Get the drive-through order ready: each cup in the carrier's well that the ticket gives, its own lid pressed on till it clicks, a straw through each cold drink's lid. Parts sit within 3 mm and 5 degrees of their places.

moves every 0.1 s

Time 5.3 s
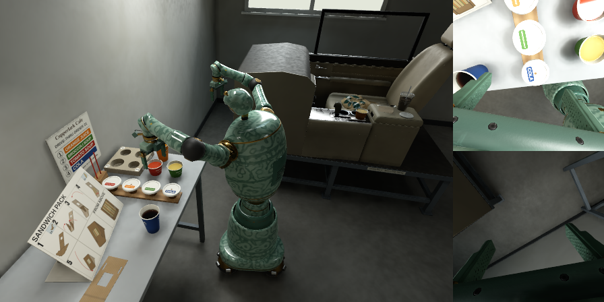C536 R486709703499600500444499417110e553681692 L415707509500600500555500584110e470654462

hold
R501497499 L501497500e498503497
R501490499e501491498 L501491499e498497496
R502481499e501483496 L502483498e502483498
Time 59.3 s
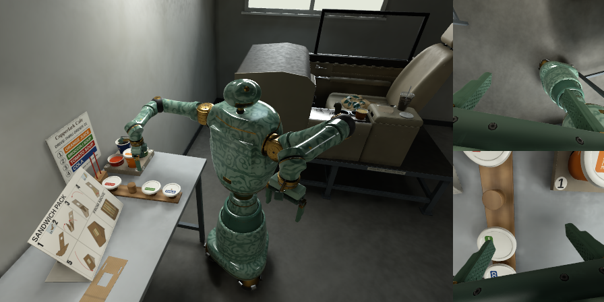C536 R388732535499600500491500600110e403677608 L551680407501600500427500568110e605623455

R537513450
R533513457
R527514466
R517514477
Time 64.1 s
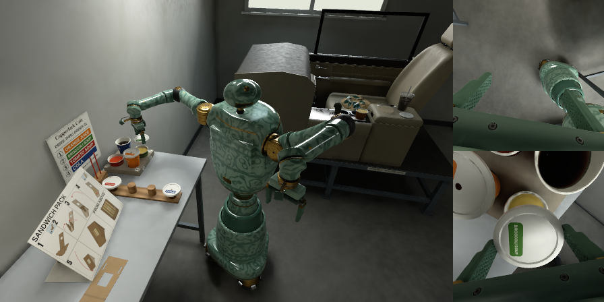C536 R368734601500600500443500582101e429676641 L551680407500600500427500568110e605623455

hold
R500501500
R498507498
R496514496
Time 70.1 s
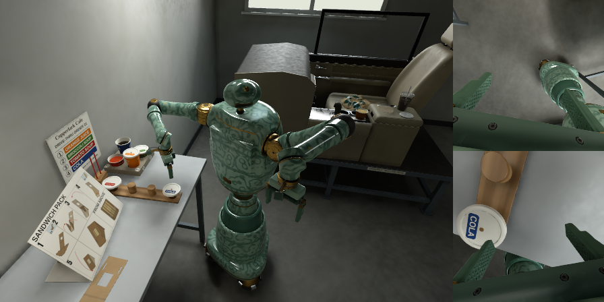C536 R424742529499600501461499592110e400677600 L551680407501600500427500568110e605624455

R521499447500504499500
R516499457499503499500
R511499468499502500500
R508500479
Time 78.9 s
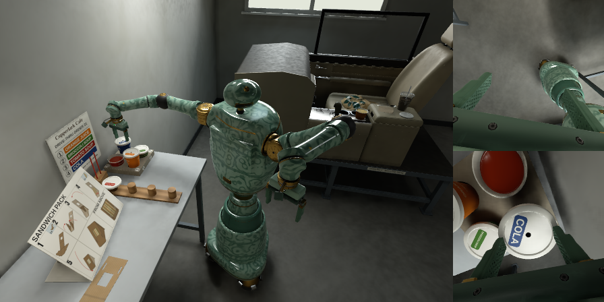C536 R338735603500600500409500542074e409677619 L551680407500600500427500568110e605624454

R501504500
R500507500
R500507500
R500507501
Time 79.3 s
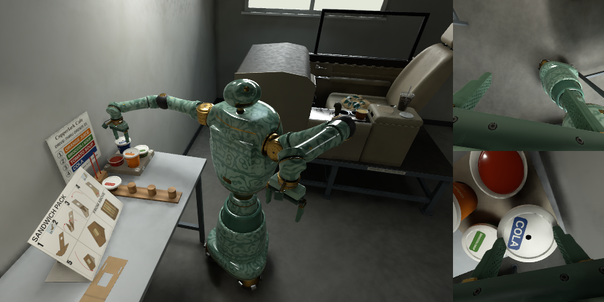C536 R338737603500600500409500542074e409677619 L551680407500600500427500568110e605624454

R500508501
R500510501
hold
hold
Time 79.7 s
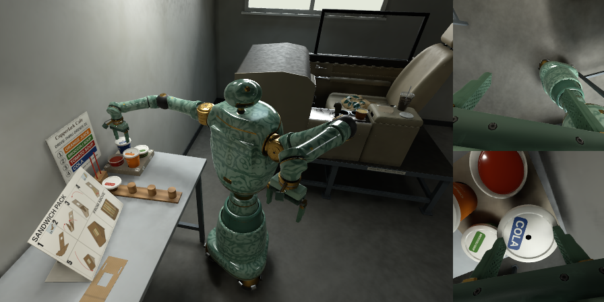C536 R338737603499600500409500542074e409678619 L551680407500600500427500568110e605624454

hold
R500501501
R501493499501499499500
R503486493500494500500
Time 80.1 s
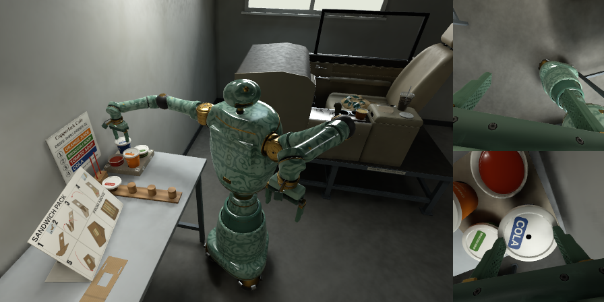C536 R338736603500600500409500541074e409678619 L550680407501600500427500568110e605624454

R508481484500488500500
R515480470500477500500
R520481459500468499536
R522482452500462499500
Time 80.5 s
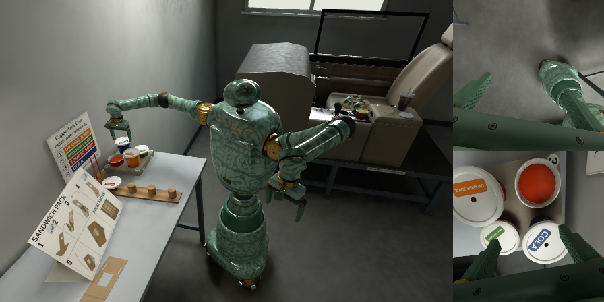C536 R344729591500600500401500512091e410676621 L551680407500600500427500568110e605624454

R524483449499460499500
R525484447499459499500
R526485446500458499500
R525486446500458500500
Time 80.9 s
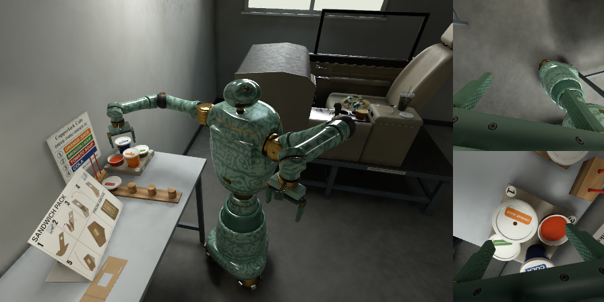C536 R355721567500600501415500447110e408675617 L551680407501600500427500568110e605624454

R524487448499460499500
R522488454499465499500e489493479
R518491463500471499500e492492482
R512493474500479500500
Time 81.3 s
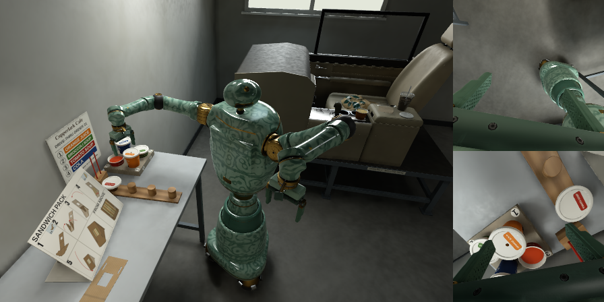C536 R363717550500600500446500416110e403673609 L551680407501600500427500568110e605624454

R508495482500486500500
R504498492499493499500
R502499498
R500500501500500500500
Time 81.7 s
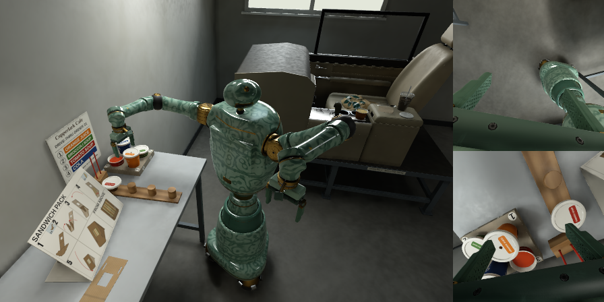C536 R365716545501600500458500409110e402672606 L551680407500600500427500568110e605624454

hold
hold
hold
B503500500
B508500500
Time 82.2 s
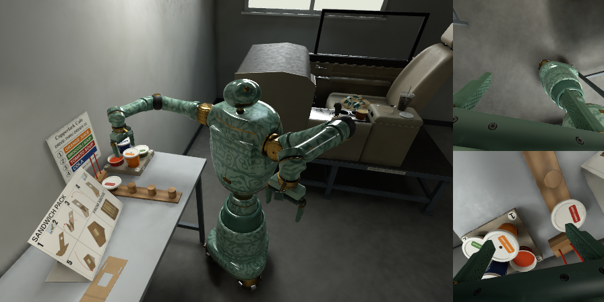C536 R365716545500600500458500409110e402672606 L551680407500600500427500568110e605624454

R500500499 B513500500
B517500500
B522499500
B525499500
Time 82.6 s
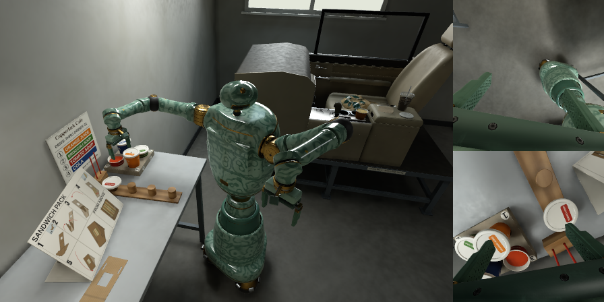C536 R360716540500600500458500409110e397672601 L546680402500600500427500568110e600624449

B527499500
B528500500
B529500500
B527500500
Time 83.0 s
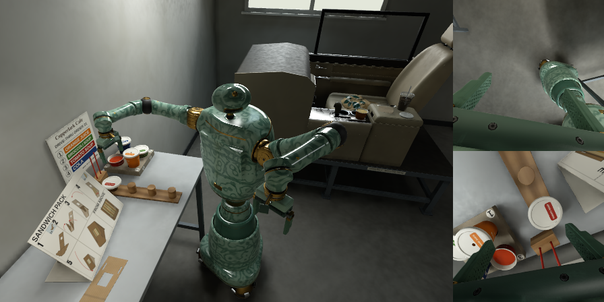C536 R352716531500600500458500409110e389672592 L537680393500600500427500568110e592624440

B524499500
B521499500
B516500500
B511500500
